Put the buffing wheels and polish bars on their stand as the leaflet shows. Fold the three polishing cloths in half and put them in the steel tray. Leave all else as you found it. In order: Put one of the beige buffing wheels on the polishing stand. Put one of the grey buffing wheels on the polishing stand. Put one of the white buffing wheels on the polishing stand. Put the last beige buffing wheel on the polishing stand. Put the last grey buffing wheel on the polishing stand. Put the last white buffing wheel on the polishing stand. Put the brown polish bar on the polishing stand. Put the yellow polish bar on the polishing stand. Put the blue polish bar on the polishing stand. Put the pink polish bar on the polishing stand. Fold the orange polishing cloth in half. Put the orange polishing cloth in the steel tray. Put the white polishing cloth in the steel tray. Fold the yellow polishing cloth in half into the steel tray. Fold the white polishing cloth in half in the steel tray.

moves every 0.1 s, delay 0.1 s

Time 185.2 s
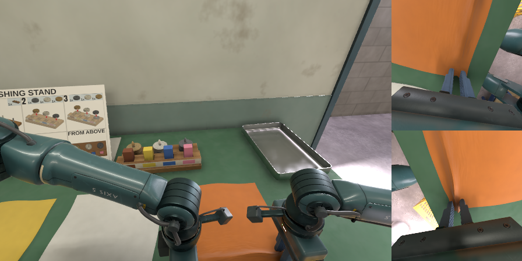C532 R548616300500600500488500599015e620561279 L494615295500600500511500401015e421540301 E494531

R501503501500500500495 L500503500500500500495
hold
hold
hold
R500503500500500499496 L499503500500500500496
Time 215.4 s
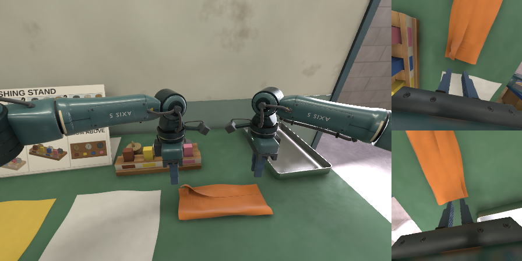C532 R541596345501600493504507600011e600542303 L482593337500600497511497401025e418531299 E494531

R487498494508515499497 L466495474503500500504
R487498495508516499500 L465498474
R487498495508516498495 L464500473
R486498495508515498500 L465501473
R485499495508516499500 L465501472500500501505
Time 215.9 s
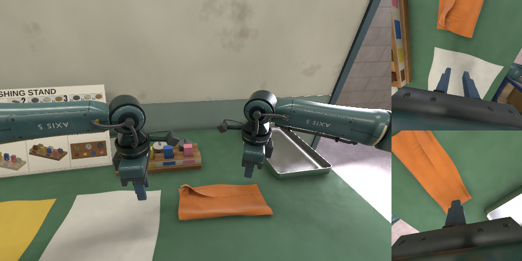C532 R534595342504600507531492595000e599540303 L463592323500600500511500401029e397530288 E494531

R483500495506517498500 L464501472
R480501495504517497500 L465501473
R477502495503517497500 L464502474499500500500
R477503496502517497500 L465501474499500500505e471503465
R477503496502517497500 L465501473e472501461
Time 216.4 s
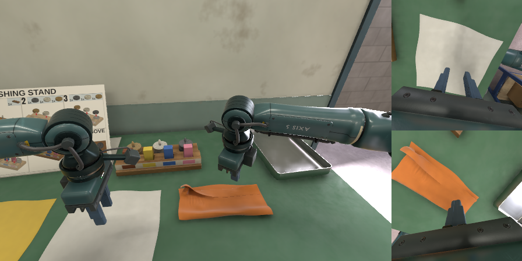C532 R524596340512599512558483580000e589540309 L444593309500600500511500401039e380532271 E494531

R477503496502517497500 L465501473
R477503496503517497500 L465501473
R477503495503517497500e471496509 L465501473499500500505
R477503495503517497500 L465502473
R477502496503518497500 L466502474
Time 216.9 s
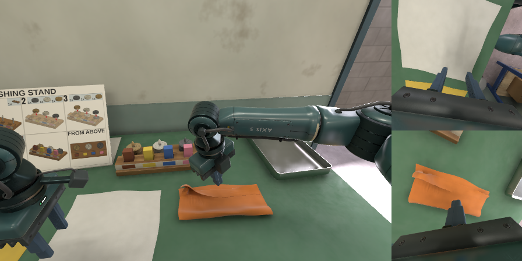C532 R512598337521597512579476557000e573539314 L426594295500600500511500401044e368536247 E494531

R477503495502518497500 L472501478
R477503495502517497500 L480500485
R477503495502516497500e467497503 L490500492
R476503495503517497500e466491501
R477502496503517497500e467495500
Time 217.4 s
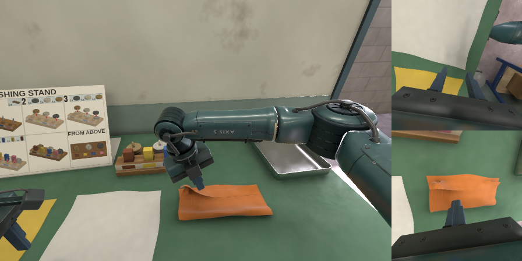C532 R499600335530595507591469529000e556538316 L417594288500600500511500401044e365540233 E494531

R478505496503516497500e470503499
R483514497502512499500e477509499 L500500501
R488523497501507499500e483513499
R494524499e490514499
R498520500e496509500
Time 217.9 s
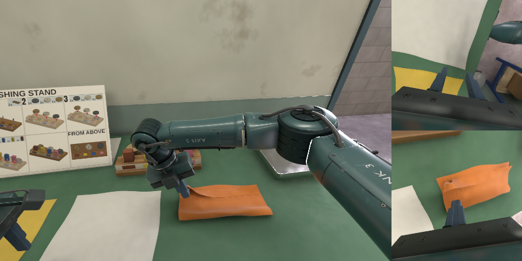C532 R491608333534594503593465511000e545543315 L417595288499600499511499401044e365540233 E494531

R500513500
hold
hold
hold
R500500502
R501500505500501500500
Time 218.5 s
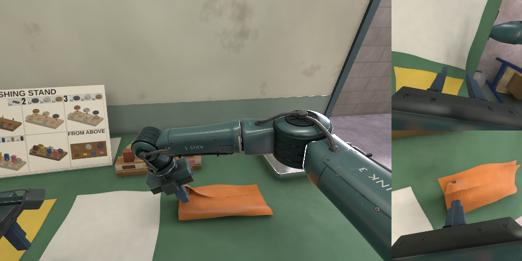C532 R491611333534594504593466511000e545544315 L417594288499600499511499401044e365540234 E494531

R502500508
R502501510
R502501511
R502501511
R503500512
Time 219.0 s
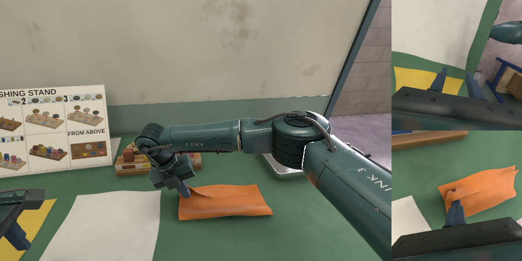C532 R492611338534594503593466510000e544544315 L417594288499600499511499401044e365540234 E494531

R503500512
R503501510
R504501508
R507501506
R510501504501500501500
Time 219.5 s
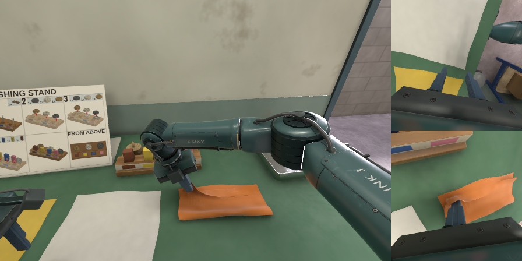C532 R494611343534594503593466510000e545544315 L417594288499600499511499401044e365540234 E494531

R511501503
R511501501
R511502501
R511502501
R512501501
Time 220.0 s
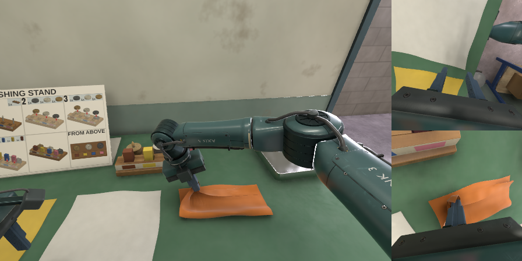C532 R500612344533594504594466510000e551544316 L417594288499600499511499401044e365540233 E494531

R512501501
R512501502
R511501501
R512500501
R511500501
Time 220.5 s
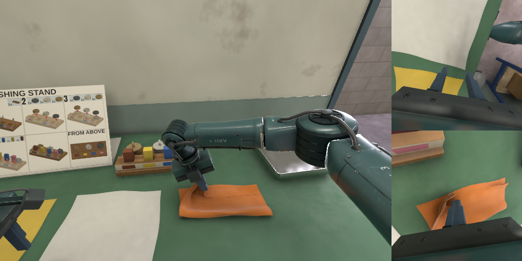C532 R506612345533594504594466510000e557544316 L417594288499600499511499401044e365540233 E494531

R512500501
R511501500
R509500501
R506500501
R504500500
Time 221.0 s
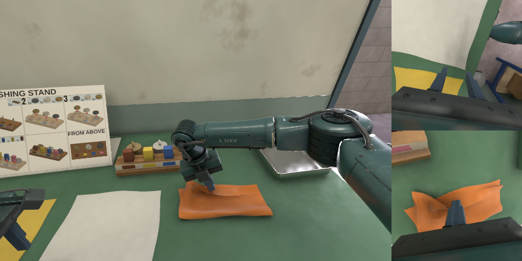C532 R511613345533594504594466510000e561543316 L417594288499600499511499401044e365540233 E494531

hold
R500500500
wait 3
R499496498
R499492496499499499500
R498488494
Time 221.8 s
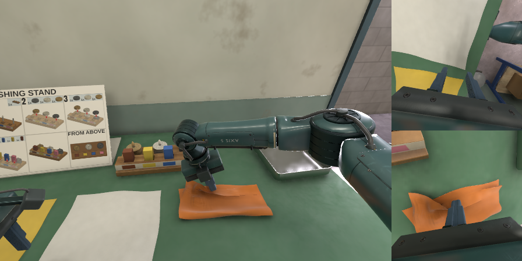C532 R512612345534594504594466510000e562543316 L417594288499600499511499401044e365540233 E494531

R496486492
R494489489503499500500
R492495487505498500500
R491499486507497501500
R490501485507497501500
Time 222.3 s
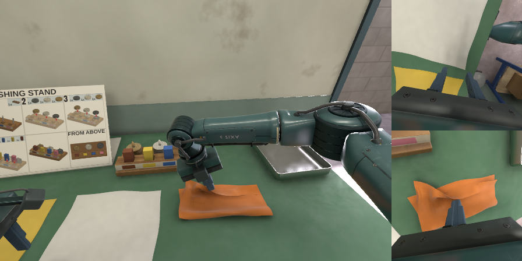C532 R509607339534594509593465511000e562540316 L417594288499600499511499401044e365540234 E494531

R490502485507498501500
R490504486507498501500
R492508491505498500500
R494513495
R496514498
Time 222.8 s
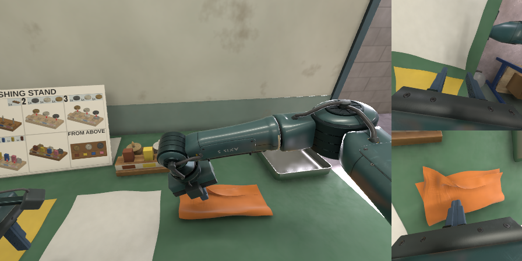C532 R504609333532592521593465511000e559540316 L417594288499600499511499401044e365540234 E494531

R498511499
R499506500
hold
hold
hold
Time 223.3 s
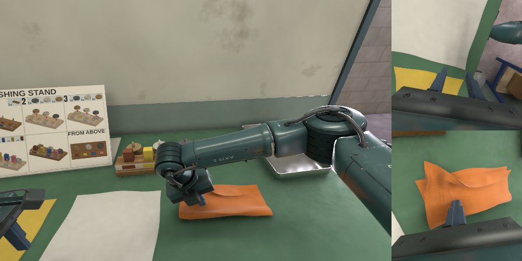C532 R503613332532592521593465511000e558542316 L417594288499600499511499401044e365540234 E494531

R501500500499500502500
R503501501499500503500
R505502502498501505500
R506502503497501506500
R506502503496501507500
R506502503496501507500
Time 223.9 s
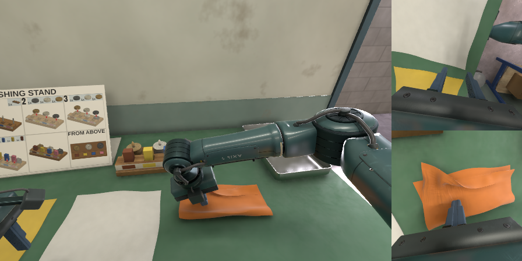C532 R505614333525595517596473511000e565543316 L417594288499600499511499401044e365540233 E494531

R506502503497501507500
R506502503497500507500
R506501503497500506500
R505501505498500504500
R503501506499501502500
